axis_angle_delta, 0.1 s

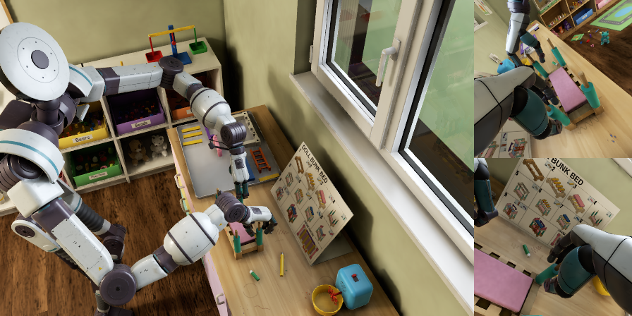R 797 -99 136, 0 -1 -100, 91 40 0, 35, tips 21 30 153, 34 86 155, 9 86 155. L 707 108 133, 0 0 -100, -36 93 0, 35, tips 21 -30 154, 34 -85 155, 9 -85 154. Base. Camera 843 -1106 1564, -8 70 -71, 100 6 -5

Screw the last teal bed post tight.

right position: 0.0 0.0 -0.1; rotation: 0.06 0.02 1.00 17.2; gripper: 3.5; thumb: 0.0 0.0 0.0; index: -0.1 0.1 -0.1; middle: 0.0 0.0 0.0
left position: -0.1 0.0 0.1; rotation: -0.03 -0.02 1.00 16.7; thumb: 0.0 0.0 0.0; middle: -0.1 0.0 0.0
base: 0.0 0.0 0.0
